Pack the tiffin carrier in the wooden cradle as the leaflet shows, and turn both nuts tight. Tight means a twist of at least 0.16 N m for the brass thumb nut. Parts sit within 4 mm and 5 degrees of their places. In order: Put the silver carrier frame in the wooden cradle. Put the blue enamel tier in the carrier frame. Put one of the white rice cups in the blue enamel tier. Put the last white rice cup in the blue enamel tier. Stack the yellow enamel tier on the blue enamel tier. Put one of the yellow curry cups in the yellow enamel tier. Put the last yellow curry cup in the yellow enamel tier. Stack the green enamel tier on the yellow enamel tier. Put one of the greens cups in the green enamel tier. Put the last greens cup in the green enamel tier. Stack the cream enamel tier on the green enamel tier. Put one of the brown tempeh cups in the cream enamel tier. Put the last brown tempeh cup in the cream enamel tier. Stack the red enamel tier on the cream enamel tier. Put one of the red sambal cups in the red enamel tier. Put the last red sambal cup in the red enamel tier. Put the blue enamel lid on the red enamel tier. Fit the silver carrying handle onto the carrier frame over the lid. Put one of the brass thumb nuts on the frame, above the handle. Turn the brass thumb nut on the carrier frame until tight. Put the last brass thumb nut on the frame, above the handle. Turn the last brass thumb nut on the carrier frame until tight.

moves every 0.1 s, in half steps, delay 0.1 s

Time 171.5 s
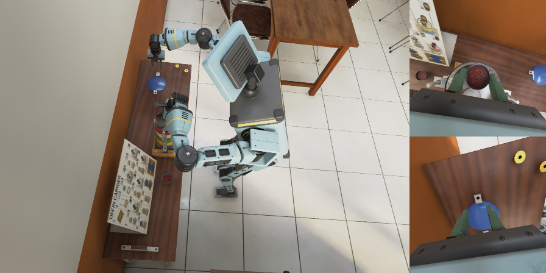C561 R451873588500600500600500497040e525798579 L466835458453588502504500600049e503786380

L501532502
L501524502
L500514500
hold
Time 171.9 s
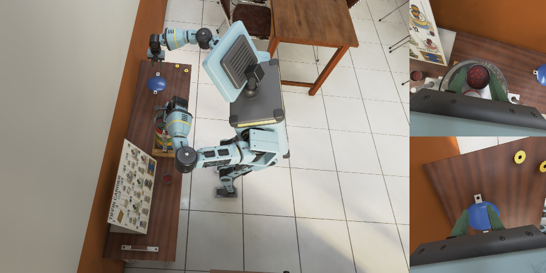C561 R451873588500600500600500497040e525798579 L466840458453588502504500600050e503788380

hold
hold
hold
L501504497499500498510
L501504497499500498508
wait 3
L500502500
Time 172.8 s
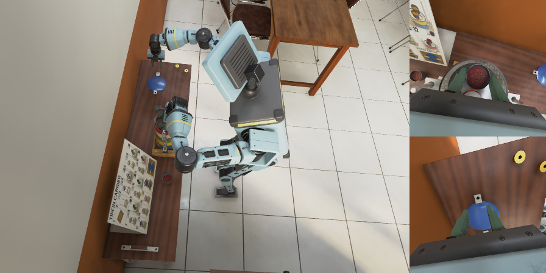C561 R451873588500600500600500497040e525798579 L467840458453588502504500600057e503788380

L498484501
L500456500
L503436501
L510436501
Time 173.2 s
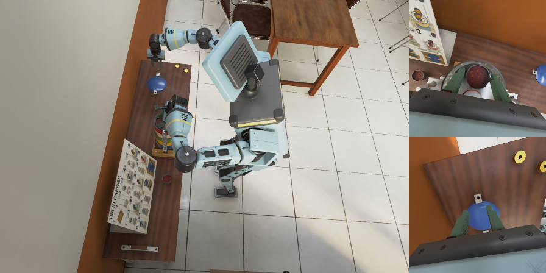C561 R451873588500600500600500497040e525798579 L467834458453588502504500600057e503784380

L532444500501500497500
L565452497500500496500
L580472480499498494500
L575502450501498493500
